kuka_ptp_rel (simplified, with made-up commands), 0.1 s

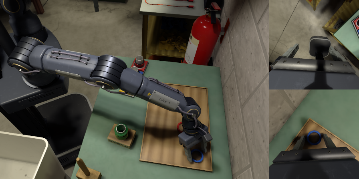R joints 44 67 5 39 -53 46 -111, 521 -719 32, 4 -49 -87, -100 -10 0, 65. L joints -18 21 -5 107 -21 58 26, 416 158 243, 0 0 -100, 0 -100 0, 110. Torso joints 522. Base. Camera 168 -881 870, 25 54 -80, 90 -43 -1

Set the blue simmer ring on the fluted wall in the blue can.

R: PTP_REL {A1 0.11, A2 -0.10, A3 -0.12, A4 0.44, A5 -0.13, A6 -0.69, A7 0.41}
R: GRIP(65.8)
